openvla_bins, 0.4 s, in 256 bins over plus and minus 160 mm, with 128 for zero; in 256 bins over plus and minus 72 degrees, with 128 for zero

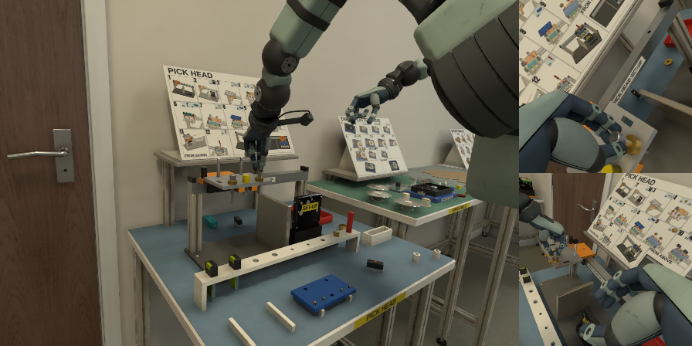R 282 -148 817, -29 89 -35, -91 -14 39, 29, tips 12 18 105, 20 60 105, 5 61 105, -8 34 55. L -2 -17 724, -3 96 28, 35 27 -89, 7, tips 13 -28 104, 20 -49 106, 6 -46 105, -9 -36 47. Base. Camera 401, 5 -98 -21

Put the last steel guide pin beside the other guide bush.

128 128 128 128 128 128 93 128 128 128 128 128 128 128 128 128 128 128 128 127 135 129 128 128 128 0 128 128 128 128 128 128 128 128 128 128 128 128 128 128 128
